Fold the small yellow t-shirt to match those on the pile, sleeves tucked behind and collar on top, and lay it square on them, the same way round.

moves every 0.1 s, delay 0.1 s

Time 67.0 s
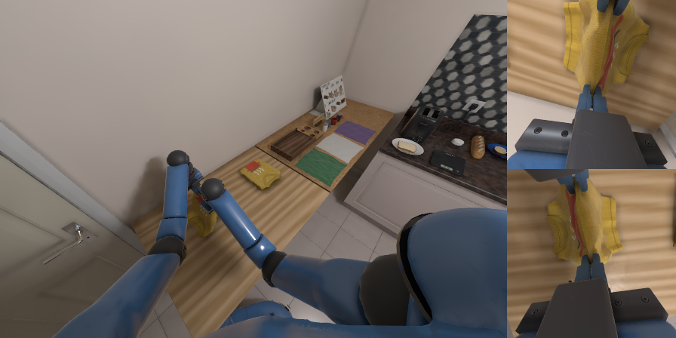C546 R454665349484594529565488575007e515645283 L430665369508599509435512425007e435630288

R503482500505495496500 L501482497505496496500
R504482500506495496500 L501482495506495495500
R505483499507494495500 L501483494506493495500
R505483499507493495500 L501483493507492495500
R506484499507492495500 L501484492508492495500
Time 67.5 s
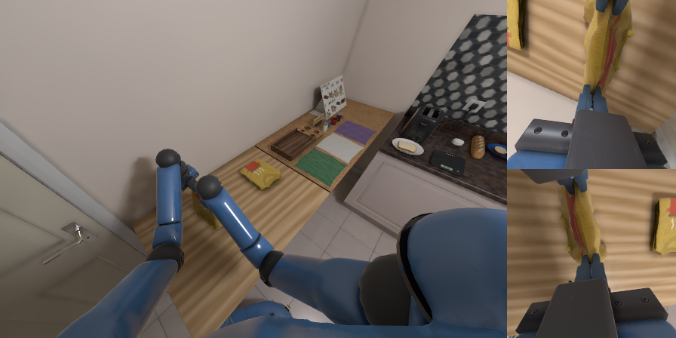C546 R456656349488592537556475579007e513644283 L431656367514597520444525421007e433634284

R507485499507492495500 L502486491507492495500
R507487498507492496500 L503487491506491496500
R508489498507491497500 L503488491506491496500
R509490498506490497500 L504491489506491497500
R510492497505490497500 L506492487505490498500
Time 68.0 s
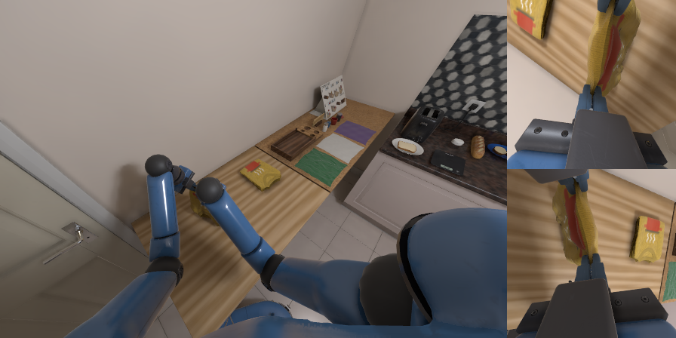C546 R460647349488587548538459583007e515646280 L432647362517591537462541417007e433641275

R511492496505489498500 L508492484505489498500
R513493495505488499500 L508493483505488498500
R513494494504488499500 L509494481504487499500
R514495493504488499500 L511494480504487499500
R514495492504488499500 L512495479504488499500
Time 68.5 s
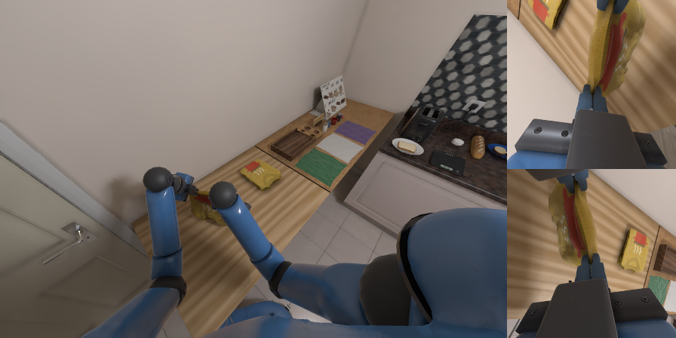C546 R466644347481583552520452585007e521649277 L436644354511587547480549415007e437646267

R514496491504488499500 L513497479503488499500
R515497491503488500500 L514498478503488500500
R516498490503488500500 L515498477503488500500
R517498488503488500500 L517498476503488500500
R517498487503488500500 L518499475503488500500
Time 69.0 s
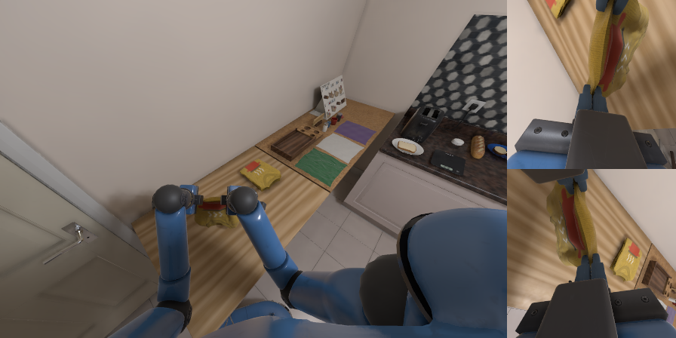C546 R474642342469580552500446584006e530652271 L443642342500584555500555416007e443651255

R517499487503489500500 L518499475503489500500
R516499487502490500500 L517499477502490500500
R513499489502492500500 L515499480502492500500
R510500491502494500500 L512500484502493500500
R508500493502495500500 L509500488501494500500
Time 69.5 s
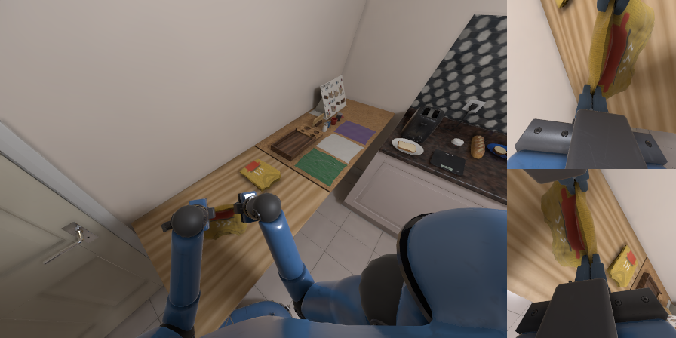C546 R482641335459577548484441579006e539655263 L452641329488581558516559421006e446654244

R507500494501496500500 L507500490501496500500
L505500494
R501500499500499500500 L502500498500499500500
hold
hold
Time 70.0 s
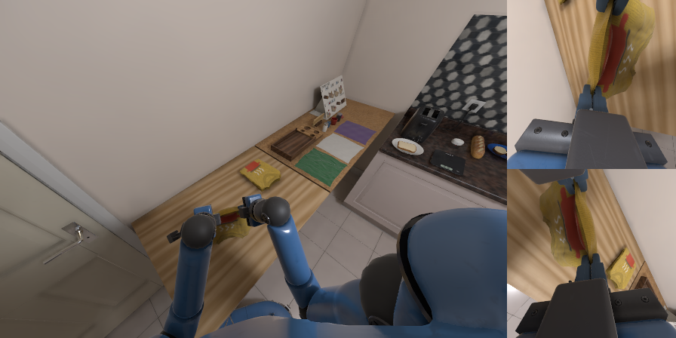C546 R485641332456576547479440577006e542655260 L456641324484580558521560423006e447654240

hold
hold
hold
hold
hold
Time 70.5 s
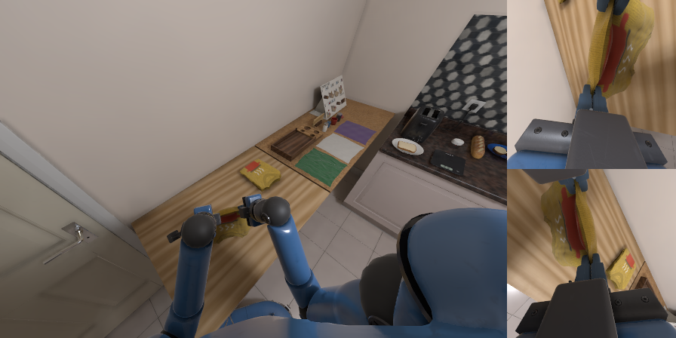C546 R486642332456576547479440577006e542655260 L456641324484580558521560423006e447654240

hold
hold
hold
hold
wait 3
B500499501
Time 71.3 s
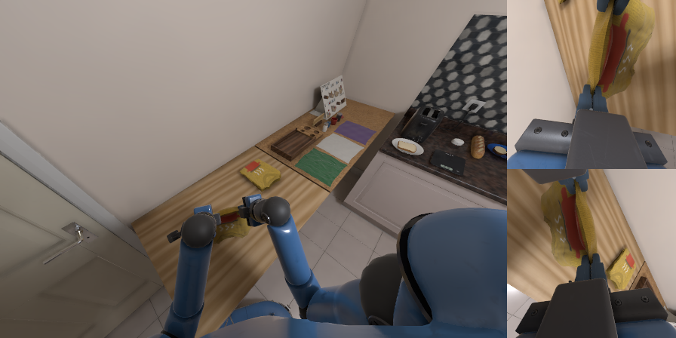C546 R486642332456576547479440577006e542655260 L456641324484580558521560423006e447654240

B501494503
B503487506
R502500500500500501500 B506480510
B507473514
B509467517
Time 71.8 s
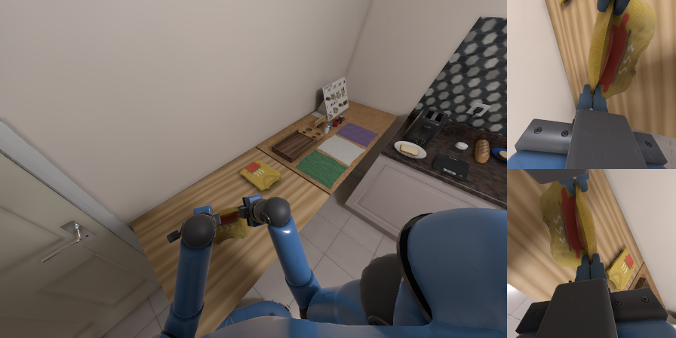C546 R486641333455576547479440577006e542655259 L456641325484580558521560423006e447654241

B510462519
B512457522
B513452525
B515447527
B516443529
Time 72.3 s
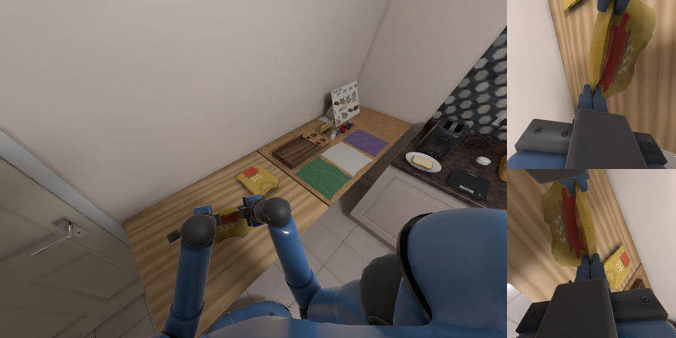C546 R486641332455576547479440577006e541655258 L456641325484580558521560423006e446654240

B517440531
B518437532
B519435533
B519433535
B519432535
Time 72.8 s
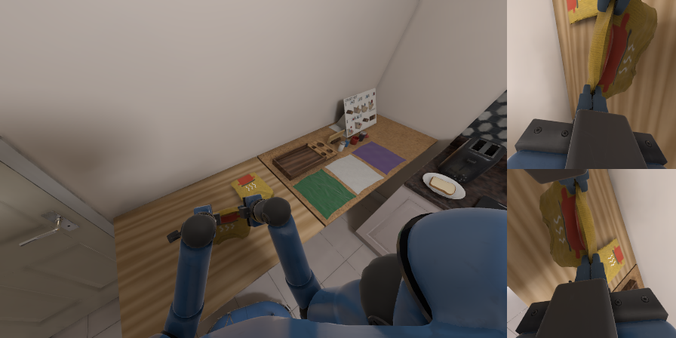C546 R485641332455576547479440577006e540655257 L456641324484580558521560423006e444654239

B519432535
B520432535
B519433535
B519435533
R499500501500500500495 B518438532
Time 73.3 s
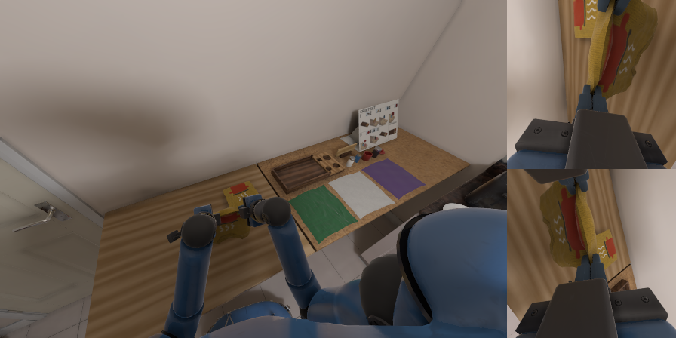C546 R485642332455576547479440577006e539655257 L456641324484580558520560423006e444654239

R498499500 B517440531
B515443529
B514447527
B513452525
B512457522
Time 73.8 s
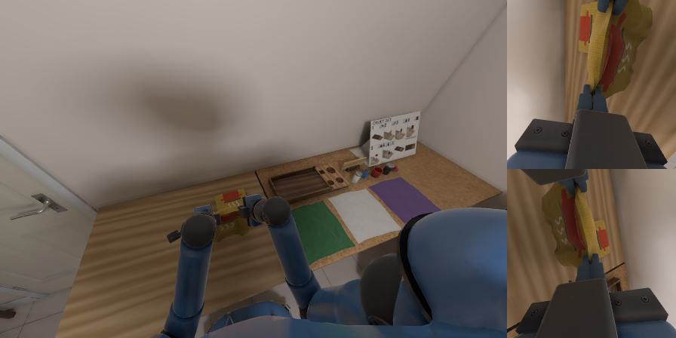C546 R485641332455576547480440577004e542655259 L456641324484580558520560423006e447654240

B510463519
B509469516
B507475513
B505481510
B503487507
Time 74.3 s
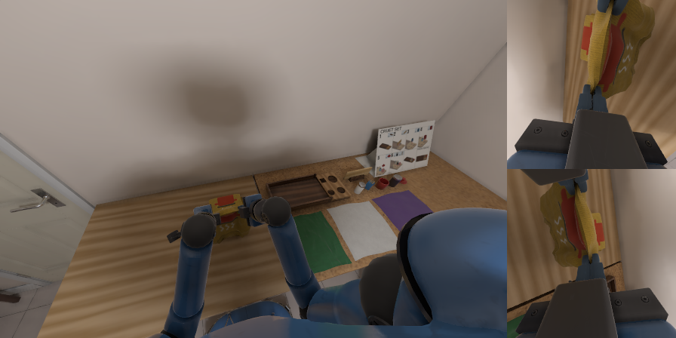C546 R485641332455576547480440577004e541655258 L456641324484580558520560423006e446654239

hold
hold
hold
hold
hold
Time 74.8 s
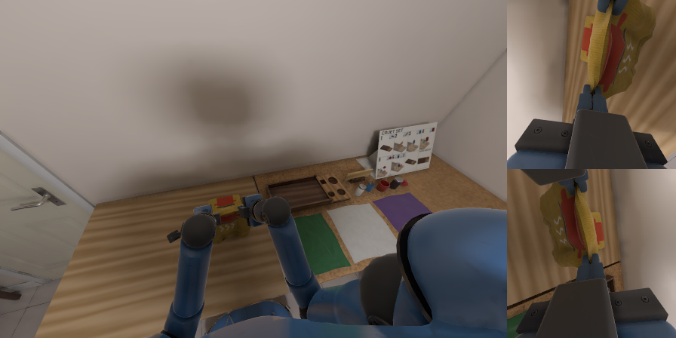C546 R486641332455576547480440577004e543655260 L456641324484580558521560423006e448654241

hold
hold
hold
hold
hold
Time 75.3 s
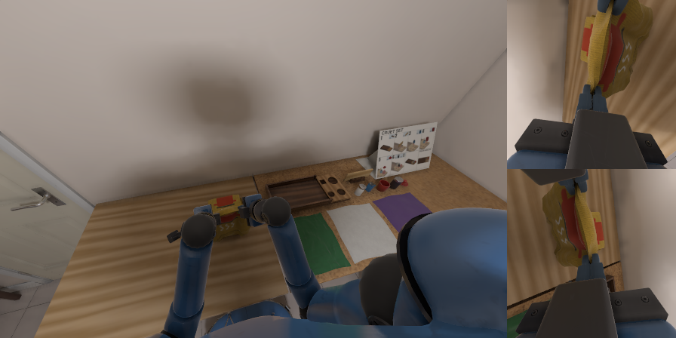C546 R485641332455576547480440577004e542655259 L456641324484580558520560423006e447654240

hold
hold
hold
hold
hold
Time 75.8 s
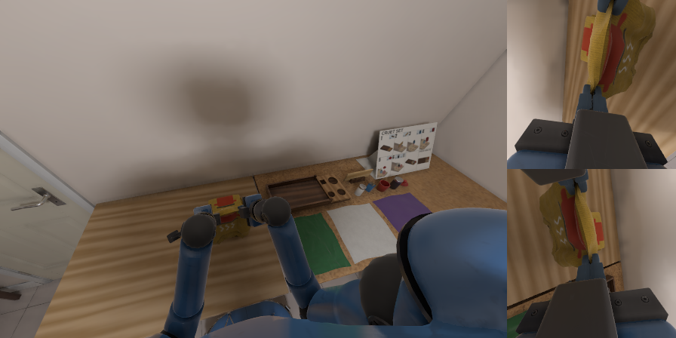C546 R485641332455576547480440577004e542655259 L456641324484580558521560423006e447654240

hold
hold
hold
hold
hold
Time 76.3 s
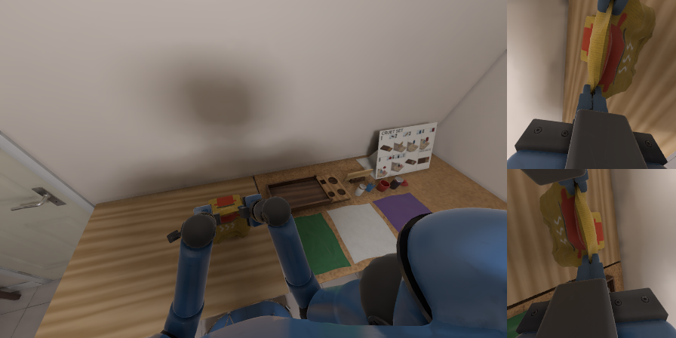C546 R485641332455576547480440577004e542655260 L456641324484580558521560423006e447654240

hold
hold
hold
hold
hold
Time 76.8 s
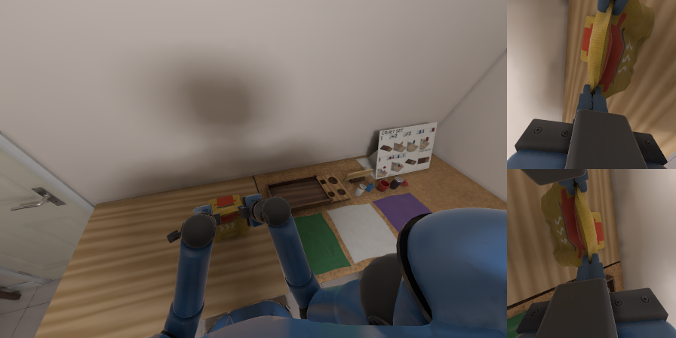C546 R485641332455576547480440577004e542655260 L456641324484580558521560423006e447654240

hold
hold
R500504501499500499500 L499503502499500499500
R500508502499501499500 L499507503498501499500
R499509504498501499500 L499509504498501499500
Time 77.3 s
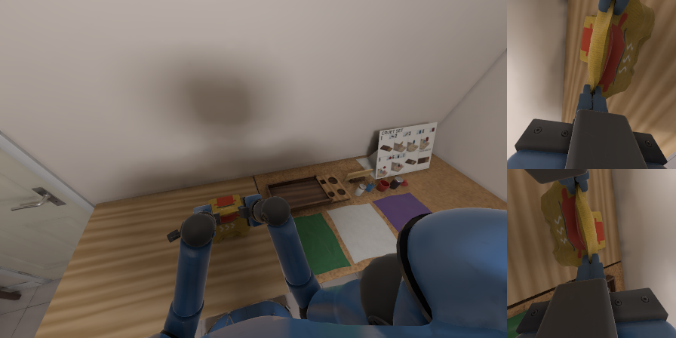C546 R485643333456577547479441578004e542655260 L456642325485581557521559422006e447654241

R499509504 L499510505498500499500
R499510505497500499500 L498510505497500499500
R499510506497500499500 L498510506497500499500
R498510508496500499500 L498510508497500499500
R497510509496500499500 L498510509496500499500
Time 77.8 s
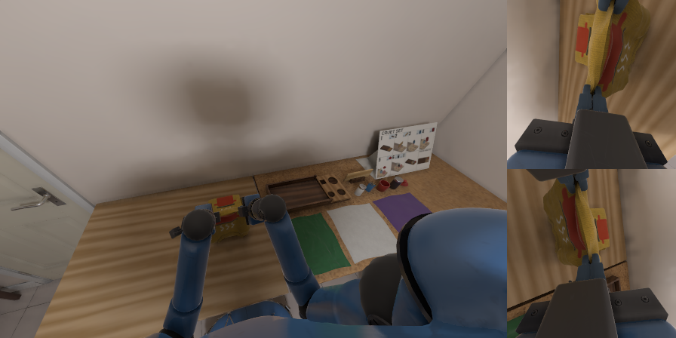C546 R485648336457579543479445581004e542655260 L455648328487584553521555419006e447654241

R497510511496500499500 L497510511495500499500
R498510512495500499500 L497510512495500499500
R497509513495499499500 L497510512495499499500
R496510513495499498500 L497510513495499498500
R497510514495500498500 L496510514495500498500
